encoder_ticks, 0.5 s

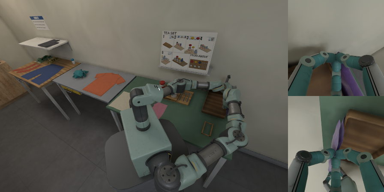R joints 85 -4 -75 53 -144 84 100, 702 105 126, 48 24 -84, -39 92 4, 0, tips 0 -10 143, 5 4 142, -5 3 141. L joints 84 21 -91 47 -152 48 1, 858 255 125, 85 13 -52, 46 -65 60, 0, tips 0 8 143, 6 -4 142, -4 -1 140. Torso joints 270. Base. Camera -20 -362 892, 15 74 -66, 94 -30 -13
3014,2004,1199,2652,414,3000,3189,0,0,-10,143,5,4,142,-5,3,141,3009,2285,1013,2579,319,2590,2062,0,0,8,143,6,-4,142,-4,-1,140,270,0,0,2048

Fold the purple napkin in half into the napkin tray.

3009,1963,1171,2638,432,3019,3237,24,0,13,127,-21,-12,117,21,-12,118,3023,2317,976,2615,380,2660,1963,26,0,-15,127,-21,13,117,20,12,118,270,0,0,2048
